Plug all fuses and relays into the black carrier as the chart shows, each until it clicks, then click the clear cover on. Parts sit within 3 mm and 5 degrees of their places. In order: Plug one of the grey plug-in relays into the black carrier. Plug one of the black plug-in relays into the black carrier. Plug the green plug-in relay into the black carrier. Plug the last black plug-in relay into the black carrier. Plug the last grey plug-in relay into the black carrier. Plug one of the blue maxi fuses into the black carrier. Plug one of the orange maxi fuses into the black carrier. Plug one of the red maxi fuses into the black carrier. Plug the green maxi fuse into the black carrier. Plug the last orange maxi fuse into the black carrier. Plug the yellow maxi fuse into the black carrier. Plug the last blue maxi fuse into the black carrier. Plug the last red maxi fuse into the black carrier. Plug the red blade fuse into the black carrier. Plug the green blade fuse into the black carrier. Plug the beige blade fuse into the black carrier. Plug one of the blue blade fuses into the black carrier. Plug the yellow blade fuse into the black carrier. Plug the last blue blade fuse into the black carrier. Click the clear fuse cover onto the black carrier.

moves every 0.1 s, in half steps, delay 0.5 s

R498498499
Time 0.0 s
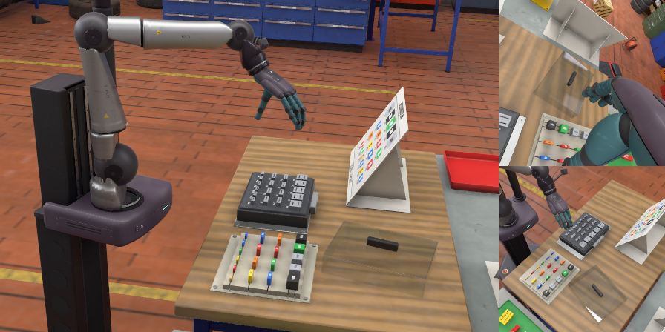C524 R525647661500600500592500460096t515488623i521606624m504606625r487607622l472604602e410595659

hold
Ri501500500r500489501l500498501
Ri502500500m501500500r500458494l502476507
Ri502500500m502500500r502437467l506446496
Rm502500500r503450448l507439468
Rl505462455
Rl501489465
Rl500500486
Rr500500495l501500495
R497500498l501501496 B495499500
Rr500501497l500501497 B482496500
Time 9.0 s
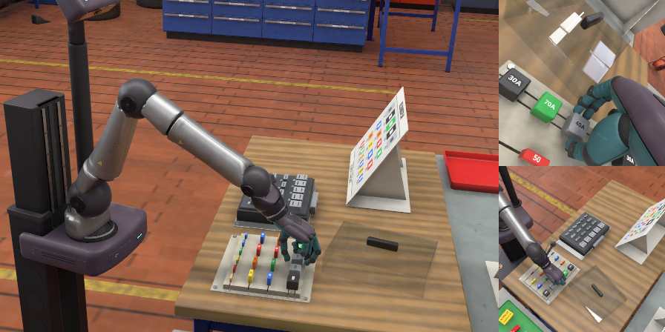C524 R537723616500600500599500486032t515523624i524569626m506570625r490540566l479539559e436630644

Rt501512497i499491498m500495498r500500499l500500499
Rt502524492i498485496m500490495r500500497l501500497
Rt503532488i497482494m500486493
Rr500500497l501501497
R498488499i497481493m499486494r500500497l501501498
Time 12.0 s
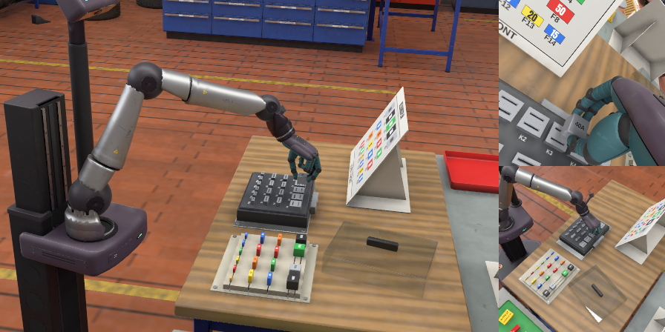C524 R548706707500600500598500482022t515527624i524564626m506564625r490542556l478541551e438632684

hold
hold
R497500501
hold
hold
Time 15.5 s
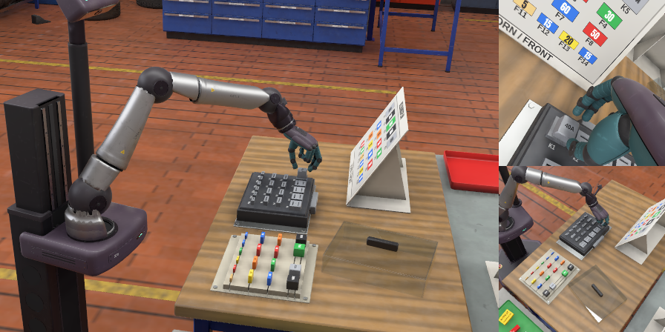C524 R549706721500600501598500482038t514520624i524573626m506573625r490540558l478541552e440635689

R484514354r500500502l500500502
R484514354r500500502
R484514354
R484514354
R484516354498500499500
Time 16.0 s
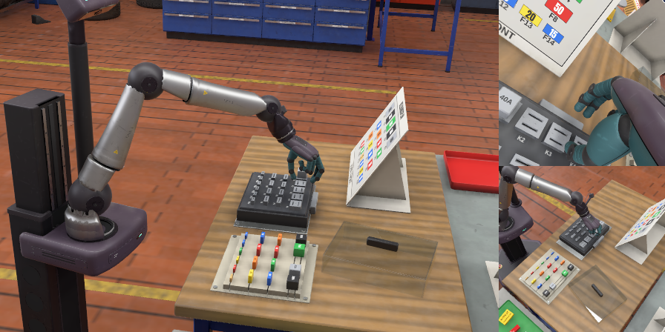C524 R547707695500600501598500482042t515518624i524575626m506575625r490540564l478539558e436629677

R483520355
R485534364
R486550378
R490560411
R491560444
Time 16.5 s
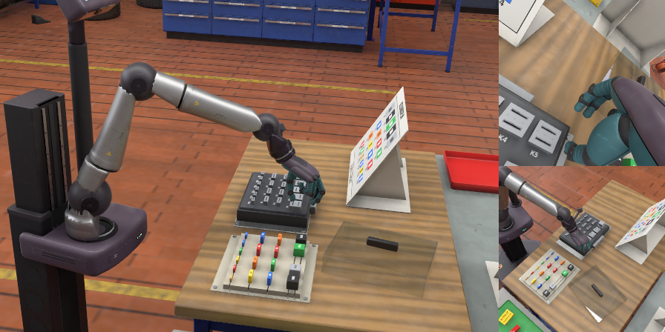C524 R545710666500600501598500482042t515518624i524575626m506575625r490540566l478539560e434627666

R493544473
R495524488
hold
hold
hold
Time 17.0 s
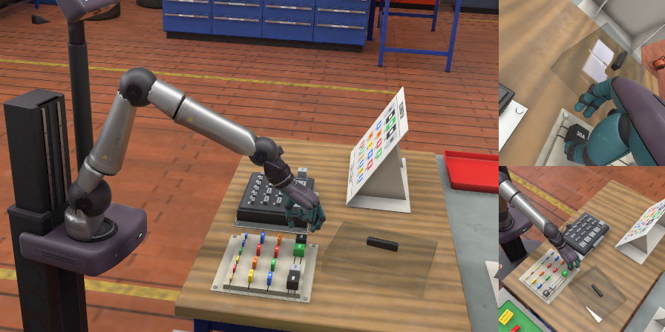C524 R543719642500600500598500482042t515518624i524575626m506575625r490540566l478539560e436629657

hold
Rt500504500i500494499m500496500
Ri500494499
Rt500504500i500495500m500495500
Rt500503500i500497500m500496500
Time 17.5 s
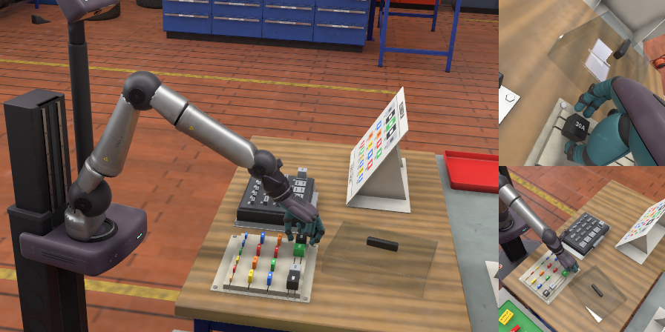C524 R542723640500600500598500482042t515518624i524575626m506575625r490540566l478539560e438629656

Rt500503500i500497500m500496500
Rt500503500i500496500m500496500
Rt500503500i500496500m500496500
Rt500504500i500496500m500496500
Rt499500500i500501500m501500500
Rt500511498i499496499m500495498r500501499l501500499
